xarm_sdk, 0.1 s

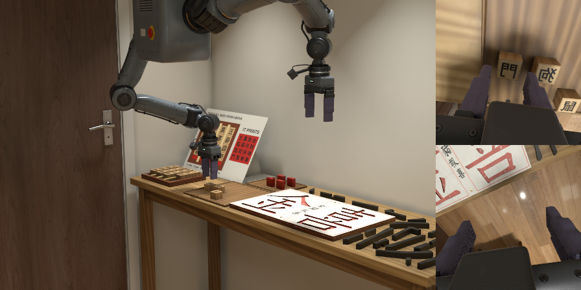R 325 -399 382, 0 0 -100, 0 -100 0, 94. L 231 242 68, 0 0 -100, 19 -98 0, 44. Base. Camera -797 -2146 692, 40 90 -19, 91 -41 -2
right.set_servo_cartesian([324.9, -399.0, 381.9, 179.9, 0.0, 0.0])
right.set_gripper_position(850)
left.set_servo_cartesian([231.0, 241.7, 67.7, -179.8, 0.0, 11.2])
left.set_gripper_position(397)
base.move(0.0, 0.0, 0.0)

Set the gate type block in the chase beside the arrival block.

right.set_servo_cartesian([324.6, -398.6, 381.7, 180.0, 0.0, 0.0])
left.set_servo_cartesian([230.9, 242.6, 59.8, -180.1, -0.1, 11.1])
